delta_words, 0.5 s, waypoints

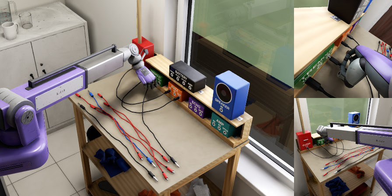R 19 1169 1630, 11 97 20, 66 8 -74, 0, tips 20 41 104, 21 50 101, 7 34 81, -8 30 73, -18 31 65. Base. Camera 2053, 0 61 80, 100 0 0

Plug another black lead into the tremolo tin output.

R left 3 down 1 near 2 tipaway 0 open 3t498492500i497513503m500502506r499502505l500501503 B500500500
